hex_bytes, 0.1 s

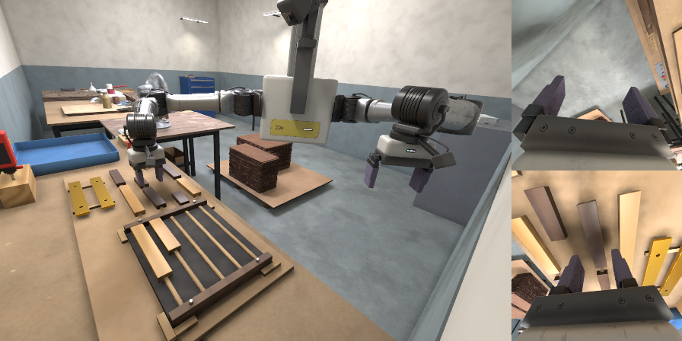R -327 347 667, 0 100 0, -76 -1 -65, 46. L 330 227 472, 0 100 0, -99 0 11, 94. Base. Camera 436, 2 41 91, 100 -5 0

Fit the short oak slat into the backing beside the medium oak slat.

6DE7CC80480080080082B800800800800800800000800800800
